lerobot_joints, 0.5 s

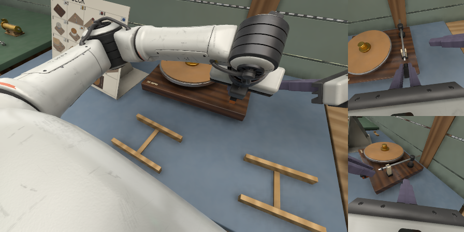R joints 69 31 -61 85 -97 52 -15, 629 -1 113, 41 71 -58, 86 -50 -1, 0. L joints 82 27 -75 115 -131 104 87, 526 100 111, 61 10 -79, 17 -99 0, 17. Torso joints 276. Base. Head 35 50. Camera 133 44 421, 53 37 -77, 57 -82 0
{"right_j1.pos": 69.1, "right_j2.pos": 30.6, "right_j3.pos": -61.2, "right_j4.pos": 84.9, "right_j5.pos": -96.8, "right_j6.pos": 52.0, "right_j7.pos": -15.4, "right_grip.pos": 0, "left_j1.pos": 82.3, "left_j2.pos": 26.8, "left_j3.pos": -75.1, "left_j4.pos": 114.7, "left_j5.pos": -130.7, "left_j6.pos": 104.4, "left_j7.pos": 87.1, "left_grip.pos": 13, "t1.pos": 276.4, "forward.pos": 0.0, "left.pos": 0.0, "turn_left.pos": 0.0, "pan.pos": 35.1, "tilt.pos": 50.0}

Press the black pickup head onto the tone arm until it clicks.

{"right_j1.pos": 69.4, "right_j2.pos": 15.7, "right_j3.pos": -62.8, "right_j4.pos": 68.0, "right_j5.pos": -94.1, "right_j6.pos": 49.9, "right_j7.pos": -27.4, "right_grip.pos": 0, "left_j1.pos": 82.2, "left_j2.pos": 26.8, "left_j3.pos": -75.1, "left_j4.pos": 114.7, "left_j5.pos": -130.6, "left_j6.pos": 104.4, "left_j7.pos": 87.1, "left_grip.pos": 0, "t1.pos": 276.5, "forward.pos": 0.0, "left.pos": 0.0, "turn_left.pos": 0.0, "pan.pos": 34.9, "tilt.pos": 50.0}
